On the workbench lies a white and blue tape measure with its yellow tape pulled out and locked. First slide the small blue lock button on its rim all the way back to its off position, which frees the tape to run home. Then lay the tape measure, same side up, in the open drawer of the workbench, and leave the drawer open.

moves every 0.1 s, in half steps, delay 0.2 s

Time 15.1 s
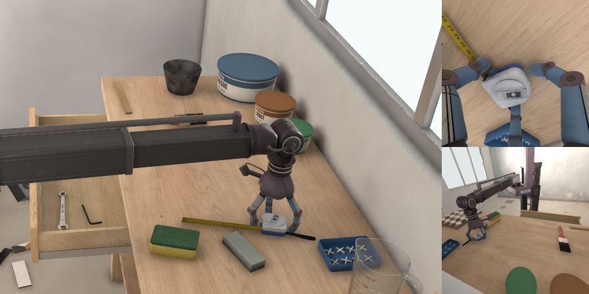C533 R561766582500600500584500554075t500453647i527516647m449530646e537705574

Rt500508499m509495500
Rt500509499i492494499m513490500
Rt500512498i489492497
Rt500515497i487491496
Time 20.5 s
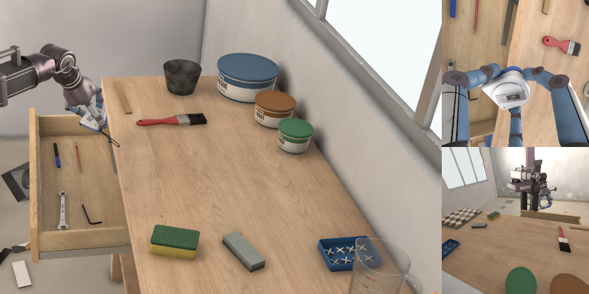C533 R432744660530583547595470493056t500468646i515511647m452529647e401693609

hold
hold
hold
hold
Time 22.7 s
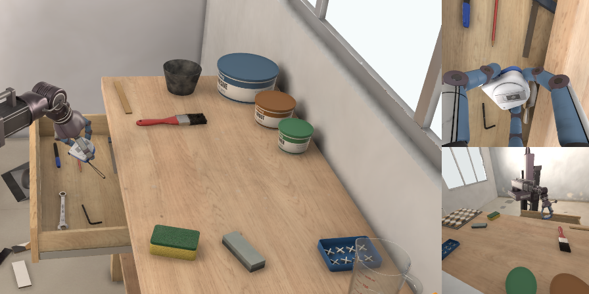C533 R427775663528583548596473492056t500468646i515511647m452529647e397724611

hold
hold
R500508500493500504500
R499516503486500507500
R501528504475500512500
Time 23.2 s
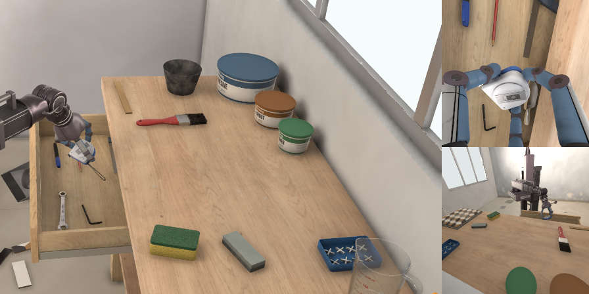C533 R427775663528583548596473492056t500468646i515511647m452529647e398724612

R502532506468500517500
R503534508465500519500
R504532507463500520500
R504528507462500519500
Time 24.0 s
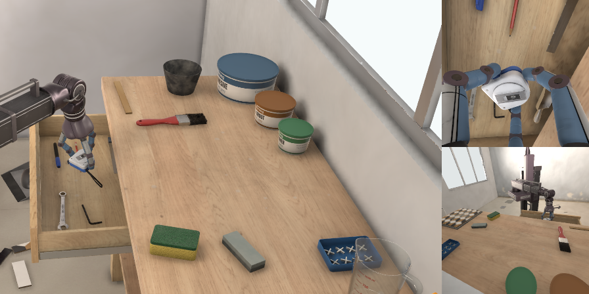C533 R428785664510599514599490499056t500468646i515511647m452529647e409724634

R503502505479500512500
R502500503486500507500
hold
hold
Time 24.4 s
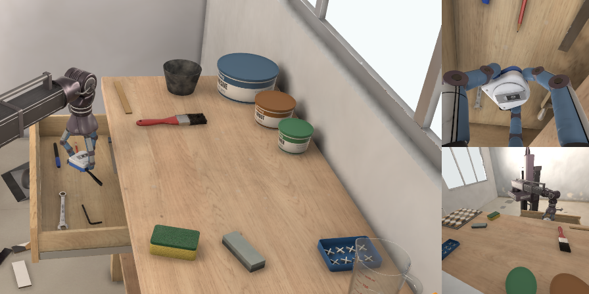C533 R428786664503600500600497499056t500468646i515511647m452529647e414724643

hold
R499500498
R500508500e500510500
R500524500e500526500
R500544500e500542500
R500562500e500554500
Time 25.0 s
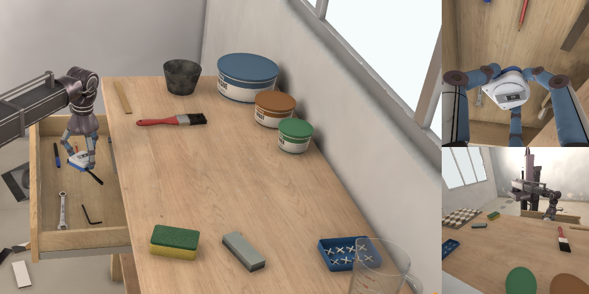C533 R428786664502600499600498499056t500468646i515511647m452529647e414725643

R500570500e500560500
R500570500e500560500
R500570500e500560500
R499566498e500558500
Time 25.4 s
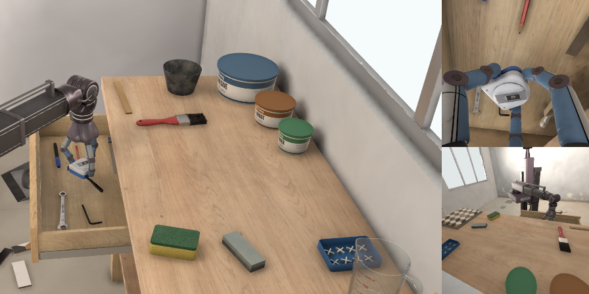C533 R428795664502600499600498499056t500468646i515511647m452529647e414735643

R499554498e500556500
R500536500e500538500
hold
hold
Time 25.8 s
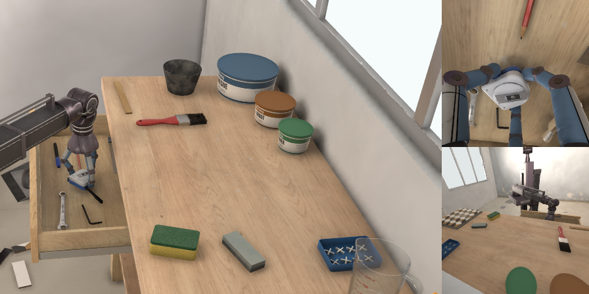C533 R428805664502600499600498499056t500468646i515511647m452529647e414744643

hold
hold
Rt500493500i506504500m495503500
Rt500480499i509505499m488507499
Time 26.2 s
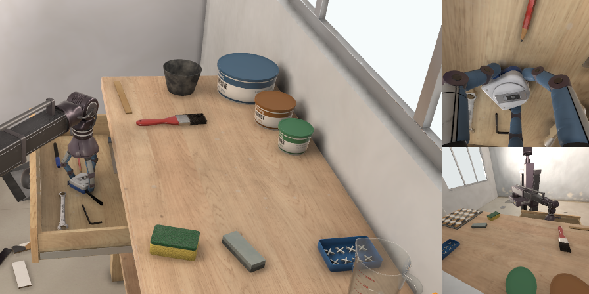C533 R428806664502600499600498499056t500468646i515511647m452529647e414744643

Rt500480499i508504498m486508498
R499500498t500484499i510505500m488507498
Rt500500501i506503500m496502499
Rt500506501i504501501m501499500
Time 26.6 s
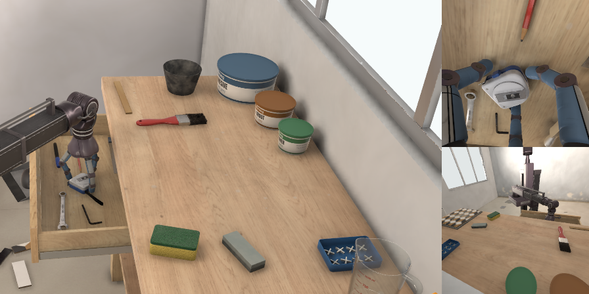C533 R428806664502600499600498499082t500450646i523515646m441536647e414744643

Rt500507501m502497501
Rt500504500
Rt500502500
hold
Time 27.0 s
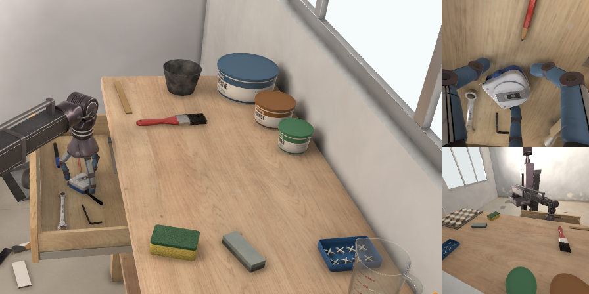C533 R428806664502600498600498499083t500454647i528516647m439535647e414744643

hold
R500498500
R500488500e500488500
R500472500e500474500
R500454500e500456500
R500438500e500446500
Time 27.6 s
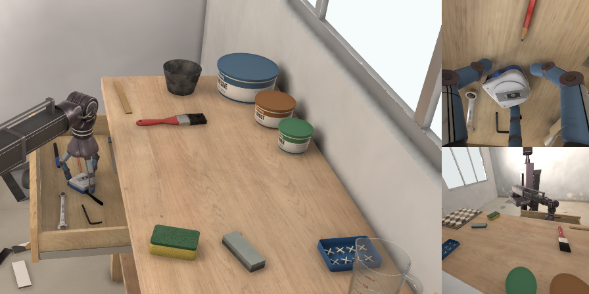C533 R428804664502600498600498499082t500455647i528516647m440534647e414743643

R500426500e500440500
R500426500e500440500
R500428500e500440500
R500428500e500442500
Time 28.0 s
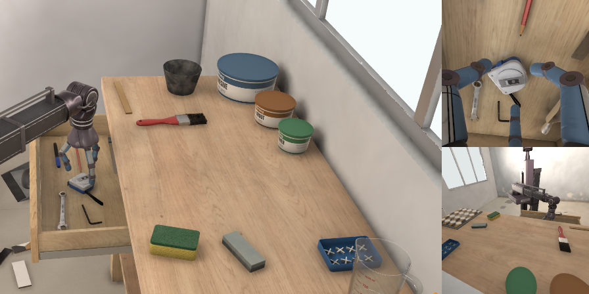C533 R428795664503600498600497499082t500455647i528516647m440534647e414733643

R500428500e500442500
R500428500e500442500
R500428500e500442500
R500428500e500442500
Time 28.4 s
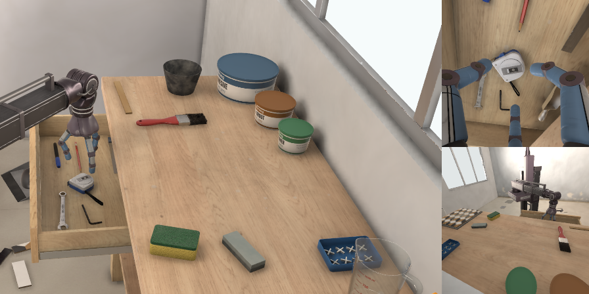C533 R428785664503600498600497499082t500455647i528516647m440534647e414723643

R500432500e502442499
R500442500e502442499
R500458500e502458499
hold
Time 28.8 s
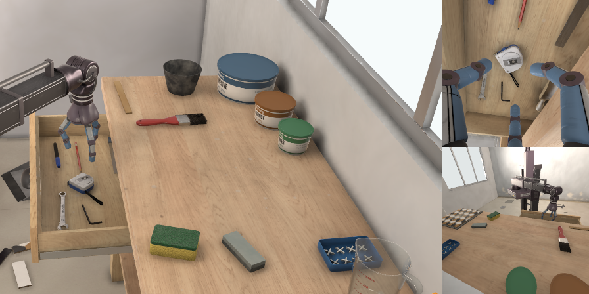C533 R428775664502600498600497499082t500455647i528516647m440534647e414713643

hold
hold
R494500487508500497500t500495500i515508500m517491500
R486498476514500493500t500489500i521512500m512494500
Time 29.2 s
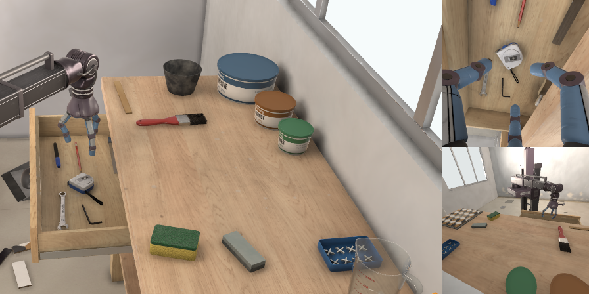C533 R428772664502600499600498499082t500455647i528516647m440534647e414711643

R479496461524500489500t500484500i523513499m504498499
R475492456530500484500t500483500i520512499m491505499
R474486455535498481500t500484500i516509500m488507500
R475482456537498480500i511506500m491505500
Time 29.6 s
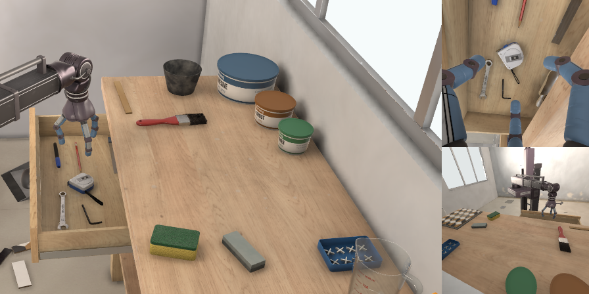C533 R425772660507599509600493498104t500439647i551529647m448530647e408711633

R475476456537498480500
R476472458535500481500
R476470458535500481500
R476468458532500483500
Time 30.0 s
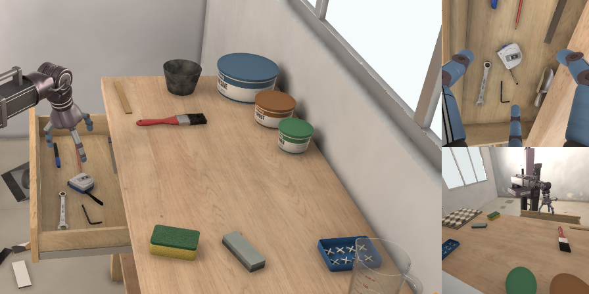C533 R422768653518594530598482497125t500429647i561535647m439535647e398711614

R479470461529500485500
R482476466522500490500
R488484479
R495492489
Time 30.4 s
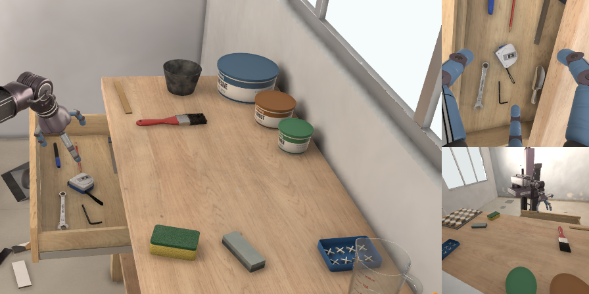C533 R418763647526586545596474493126t500429647i561535647m439535647e390711598

R498498497502500499500
hold
hold
R500500500
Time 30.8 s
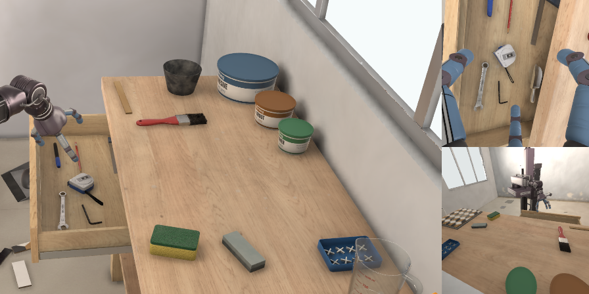C533 R417762646527584547596473492126t500429647i561535647m439535647e388711595

hold
hold
hold
hold
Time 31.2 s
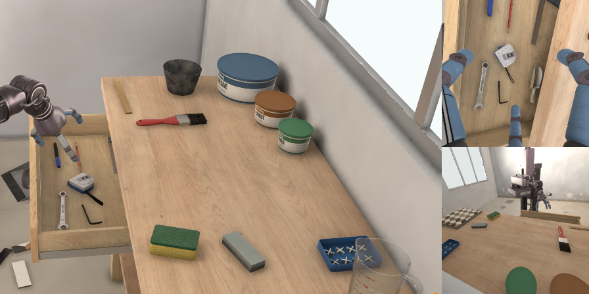C533 R417762646527584547596473492126t500429647i561535647m439535647e388711596

hold
hold
hold
hold
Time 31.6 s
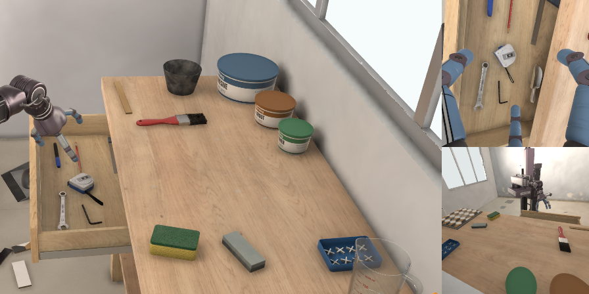C533 R417762646527584547596473492126t500429647i561535647m439535647e388711596

done
